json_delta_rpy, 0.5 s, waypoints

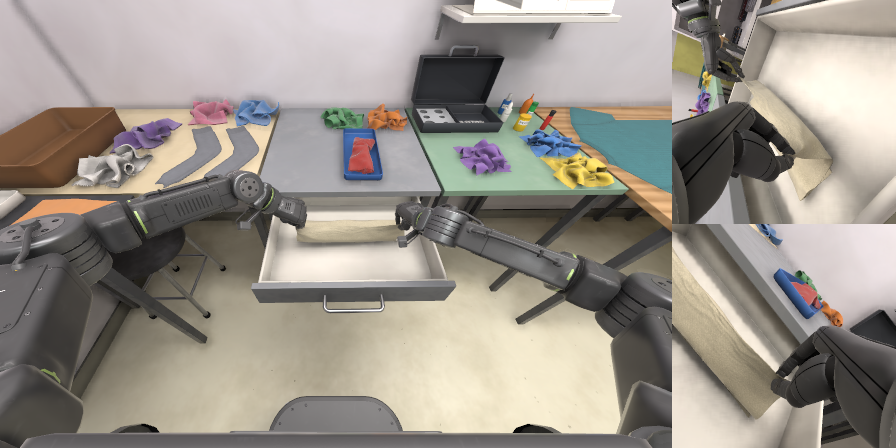R 572 -181 759, 26 0 -97, 93 26 25, 0, tips 13 35 103, 15 44 104, 5 38 53, -9 36 47, -18 35 42. L 570 110 757, 34 0 -94, 13 99 5, 0, tips 10 -38 102, 15 -43 104, 5 -38 52, -9 -36 47, -18 -35 43. Base. Head 0 49. Camera 132 0 1268, 66 0 -75, 0 -100 0

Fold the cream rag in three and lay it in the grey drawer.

{"right": {"position": {"x": 30.1, "y": 0.1, "z": -28.3}, "rotation": {"roll": 0.0, "pitch": -0.1, "yaw": 0.0}, "thumb": {"thumb_x": 1.2, "thumb_y": 9.0, "thumb_z": -3.9}, "index": {"index_x": 1.6, "index_y": -10.0, "index_z": -4.3}, "middle": {"middle_x": 0.0, "middle_y": -0.5, "middle_z": 0.2}, "ring": {"ring_x": -0.2, "ring_y": 0.2, "ring_z": 0.0}, "little": {"little_x": 0.3, "little_y": 0.0, "little_z": -0.1}}, "left": {"position": {"x": 30.1, "y": 0.2, "z": -27.4}, "rotation": {"roll": 0.1, "pitch": -0.1, "yaw": 0.0}, "thumb": {"thumb_x": 3.7, "thumb_y": -8.6, "thumb_z": -3.4}, "index": {"index_x": 1.3, "index_y": 9.7, "index_z": -4.1}, "ring": {"ring_x": -0.2, "ring_y": -0.2, "ring_z": -0.3}, "little": {"little_x": 0.6, "little_y": 0.8, "little_z": 0.6}}, "base": {"forward": -0.2, "left": 0.1, "turn_left": 0.0}}
